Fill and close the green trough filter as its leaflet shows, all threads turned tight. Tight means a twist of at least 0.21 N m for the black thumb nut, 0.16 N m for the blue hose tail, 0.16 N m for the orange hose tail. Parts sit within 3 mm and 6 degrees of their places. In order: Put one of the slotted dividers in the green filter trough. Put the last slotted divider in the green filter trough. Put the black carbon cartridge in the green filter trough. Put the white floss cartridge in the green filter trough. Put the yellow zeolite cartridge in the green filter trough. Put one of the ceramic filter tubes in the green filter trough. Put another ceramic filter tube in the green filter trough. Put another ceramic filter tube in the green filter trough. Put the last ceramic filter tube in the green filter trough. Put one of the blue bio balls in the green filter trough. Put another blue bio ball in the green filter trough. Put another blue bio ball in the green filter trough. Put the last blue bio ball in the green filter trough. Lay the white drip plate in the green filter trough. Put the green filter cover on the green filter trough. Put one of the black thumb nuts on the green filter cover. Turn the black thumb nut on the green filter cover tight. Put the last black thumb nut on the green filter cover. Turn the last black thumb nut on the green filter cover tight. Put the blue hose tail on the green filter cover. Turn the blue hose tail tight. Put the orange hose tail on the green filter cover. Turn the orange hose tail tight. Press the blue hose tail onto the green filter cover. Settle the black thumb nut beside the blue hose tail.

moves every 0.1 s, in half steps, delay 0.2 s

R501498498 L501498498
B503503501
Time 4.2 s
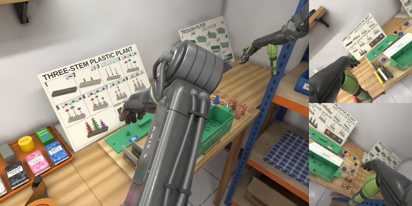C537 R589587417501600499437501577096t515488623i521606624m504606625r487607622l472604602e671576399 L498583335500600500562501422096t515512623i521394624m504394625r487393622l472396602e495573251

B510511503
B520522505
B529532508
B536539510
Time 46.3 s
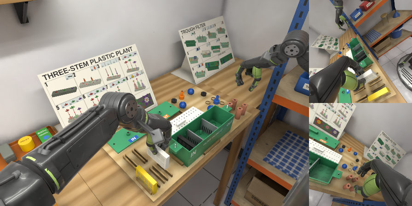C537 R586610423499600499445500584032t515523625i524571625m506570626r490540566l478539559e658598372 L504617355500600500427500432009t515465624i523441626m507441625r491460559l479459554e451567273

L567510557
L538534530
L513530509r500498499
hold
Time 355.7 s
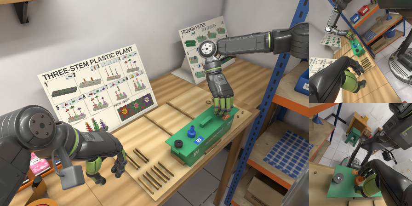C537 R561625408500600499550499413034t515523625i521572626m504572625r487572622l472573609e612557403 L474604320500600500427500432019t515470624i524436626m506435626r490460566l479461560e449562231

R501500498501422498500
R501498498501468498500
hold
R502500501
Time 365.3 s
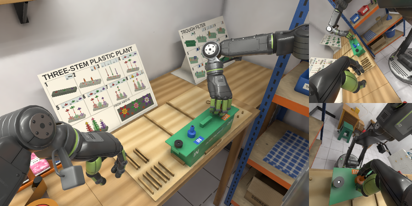C537 R561627408501600500512499401019t514529624i522563625m504564625r487557622l473560609e616558403 L474604320500600500427500432019t515470624i524436626m506435626r490460566l479461560e449562231

R502498496502616501500
R502498496501612503500
R502498496501606503500
R502498496502600501500
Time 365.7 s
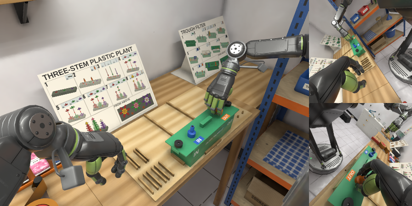C537 R561627407502600499432501427019t514530624i522563625m504564625r487557622l473560609e636559398 L474604320500600500427500432019t515470624i524436626m506435626r490460566l479461560e449562231

R502498496502588501500
R501498498502574501500
R501498498503570499500
R502498496503568499500
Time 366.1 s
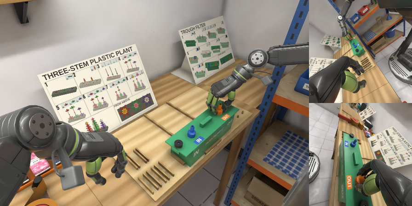C537 R560627407501600499401500488019t514530624i522564625m504565625r487557622l473560609e652560390 L474604320500600500427500432019t515470624i524436626m506435626r490460566l479461560e449562232

R502498496502566501500t503515496m500493498
R501498498502566501500
R501498498501568498500
R501498498501574498500
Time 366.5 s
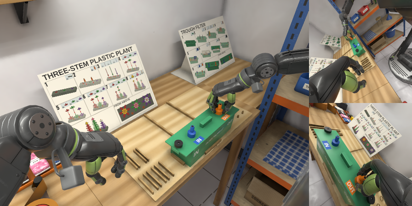C537 R560627407500600499407500537019t515530624i522564625m504565625r487557622l473560609e656561386 L474604320500600500427500432019t515470624i524436626m506435626r490460566l479461560e449562232

R499498497503580499500e456492531 Le498500499
R499498497502588501500
R500498500500602500500
R500498500500612500500e386494555 Le498500504
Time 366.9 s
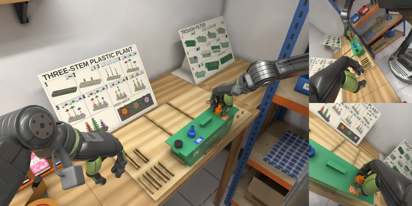C537 R560627407501600500441500581019t516530624i522564625m504564625r487557622l473560609e651561390 L474604320500600500427500432019t515470624i524436626m506435626r490460566l479461560e449562232

R500498500500618500500
R500498500501618498500
R500498500501618498500e391508525
R503498499500602500500e415500514
